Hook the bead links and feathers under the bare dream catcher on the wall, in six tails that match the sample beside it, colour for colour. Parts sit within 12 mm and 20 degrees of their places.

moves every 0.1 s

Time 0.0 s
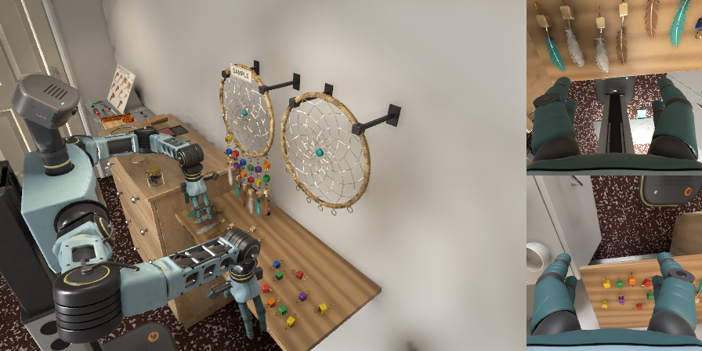C532 R487685378500600500448500585111t519434631i519566631m481566631r481434631e433609328 L439685481500600500553500415112t519566631i519434631m481434631r481566631e384642533

R498499500 L498499500
L493489496
L485472490e502477502
L477457484e502460503
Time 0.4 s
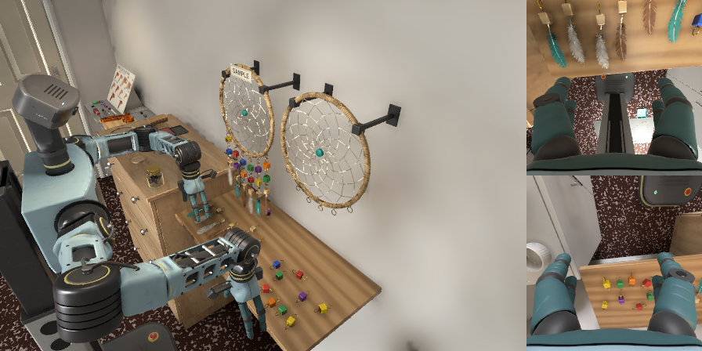C532 R487685378500600500448500585111t519434631i519566631m481566631r481434631e433609328 L437681479500600500553500415112t519566631i519434631m481434631r481566631e384641533

Re502500501 L472450481e501453503
L476458484e500462501
L484474491e500476499
L493488497
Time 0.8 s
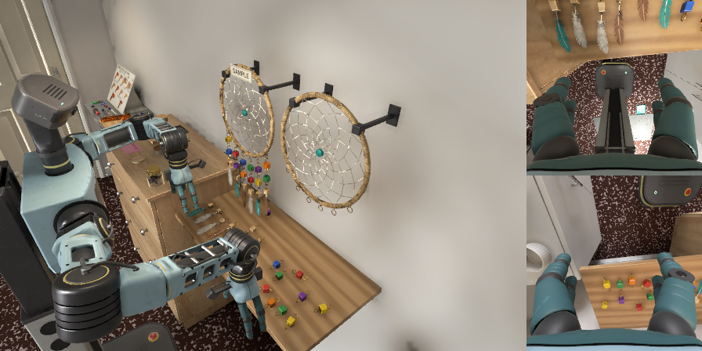C532 R487685378500600500448500585111t519434631i519566631m481566631r481434631e433609328 L430669474501600500552500415112t519566631i519434631m481434631r481566631e384628534

hold
hold
hold
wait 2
L497499500
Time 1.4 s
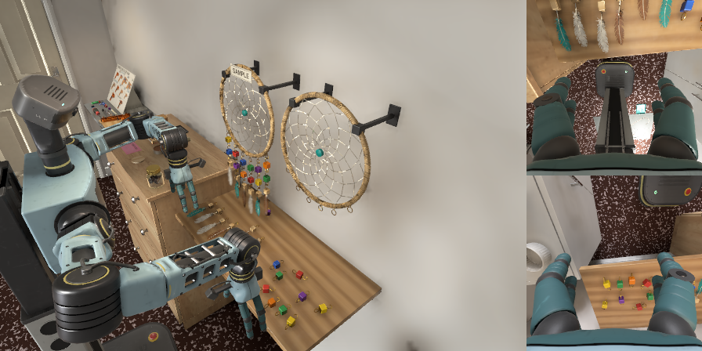C532 R487685378500600500448500585111t519434631i519566631m481566631r481434631e433609328 L430668474500600500553500415112t519566631i519434631m481434631r481566631e384627534

hold
hold
hold
hold
R499495500e502497500 L498496501e500497500
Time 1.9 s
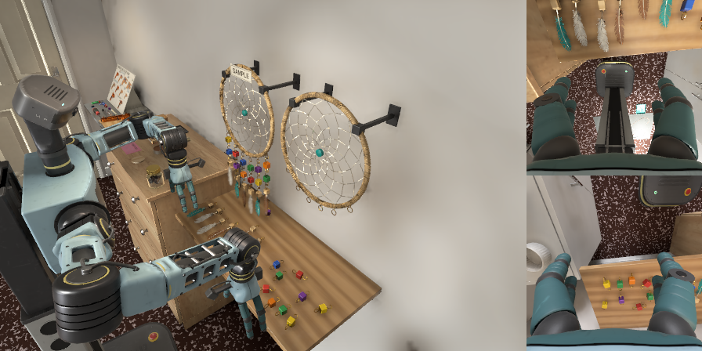C532 R487685378500600500448500585111t519434631i519566631m481566631r481434631e433609328 L430668474500600500553500415112t519566631i519434631m481434631r481566631e384627534

R499489500e502491500 L498490501e500491500
R499481500e502483500 L498481501e500482500
R498474500e501477500 L498474500e501476499
R498467500e500473500 L499467500e501471499
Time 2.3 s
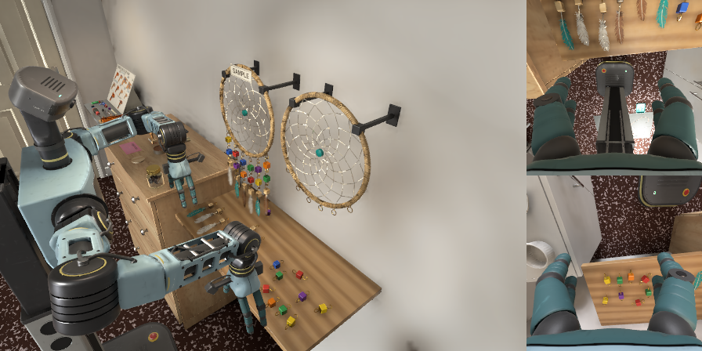C532 R487679378500600500448500585111t519434631i519566631m481566631r481434631e433604328 L430661474500600500553500415112t519566631i519434631m481434631r481566631e384622534

R498467500e500472500 L499467500e501471499
R498467501e500472500 L499468500e501470499
R499470501e501474500 L498471501e500472500
R499472501e501475500 L498473501e500473500
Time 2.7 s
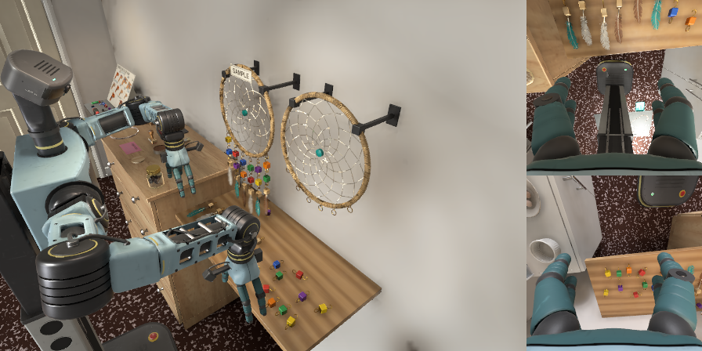C532 R487669378500600500448500585111t519434631i519566631m481566631r481434631e432595328 L430651474500600500553500415112t519566631i519434631m481434631r481566631e384612534

R499473500e501476500 L498474501e500474500
R498475500e501476500 L499475500e501475500
R498473500e501475500 L499473500e501474499
R498474500e501475500 L498474500e501474499
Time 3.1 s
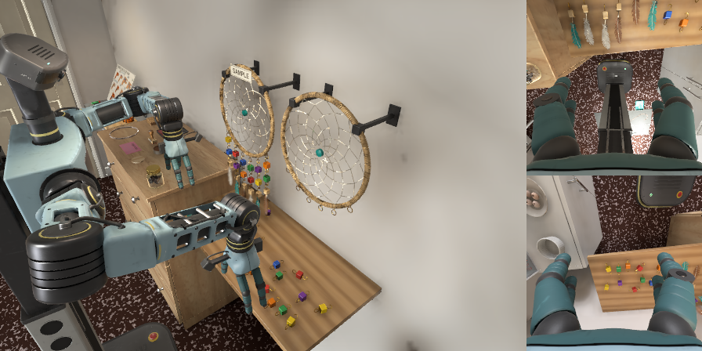C532 R487660378500600500448500585111t519434631i519566631m481566631r481434631e432586328 L430643474500600500553500415112t519566631i519434631m481434631r481566631e384604534

R498473500e501475500 L498473500e500474500
R498473500e501475500 L498474500e500474500
R498473500e501475500 L498473501e500474500
R499475500e502476500 L498476501e500475500
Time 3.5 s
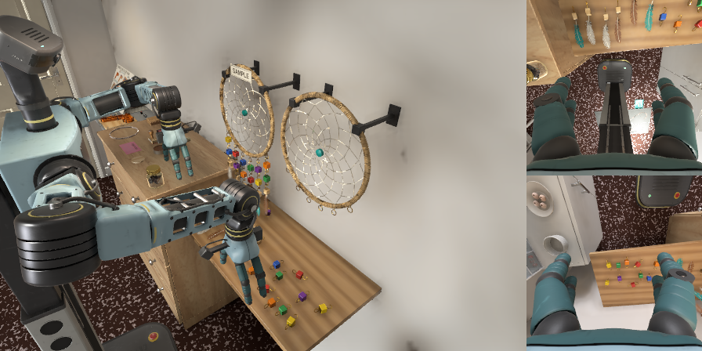C532 R487652378500600500448500585111t519434631i519566631m481566631r481434631e432578328 L430634474500600500553500415112t519566631i519434631m481434631r481566631e384595534

R499481500e503479500 L498482501e500479500
L499490500
hold
hold
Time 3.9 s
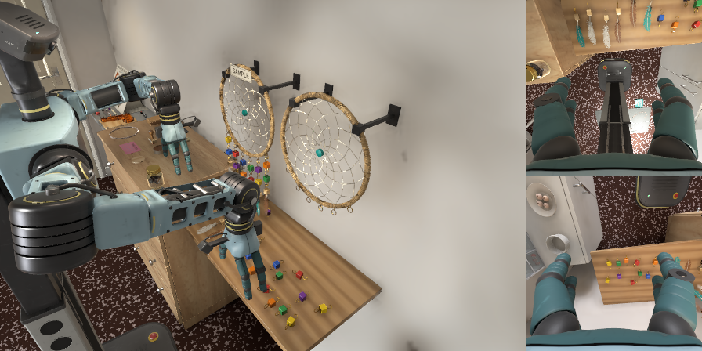C532 R488648378500600500448500585111t519434631i519566631m481566631r481434631e433572328 L430631474500600500553500415112t519566631i519434631m481434631r481566631e384590534

hold
R498498501
hold
hold
L498499501 B502497499
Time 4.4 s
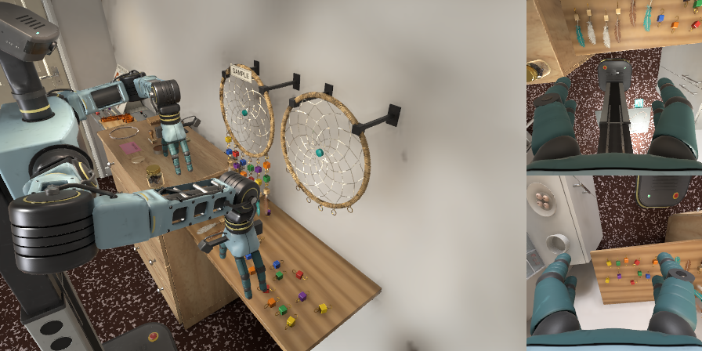C532 R487648378500600500448500585111t519434631i519566631m481566631r481434631e433572328 L430631474500600500553500415112t519566631i519434631m481434631r481566631e384590534

B507489497
L499499500 B514477494
B521465491
B527456489
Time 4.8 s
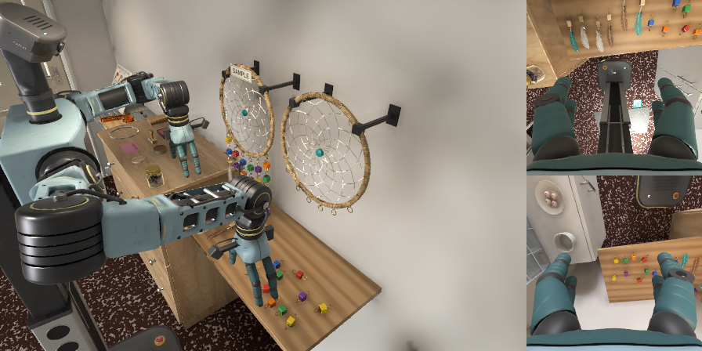C532 R496647371500600500449500586111t519434631i519566631m481566631r481434631e440573323 L440630468501600499551499414112t519566631i519434631m481434631r481566631e394590529

B531449487
B532446486
B532446486
B530449487
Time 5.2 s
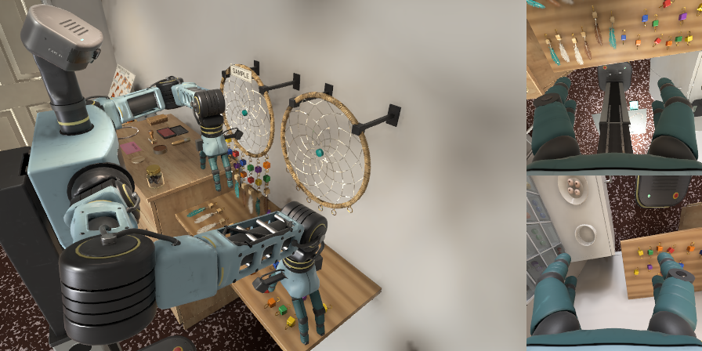C532 R519649352500600500453500588111t519434631i519566631m481566631r481434631e458572308 L467631451500600500548500412112t519566631i519434631m481434631r481566631e420590516

B526456488
B521465490
B515476493
B507488497
